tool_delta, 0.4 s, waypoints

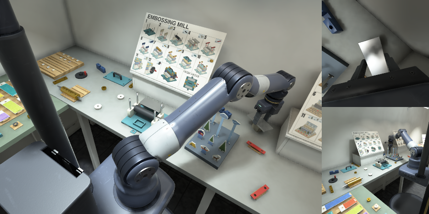R 506 651 666, -1 100 0, 93 1 36, 54. Base. Camera 702, 3 66 75, 100 -5 0

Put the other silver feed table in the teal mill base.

R522442388500500487490 B500500500
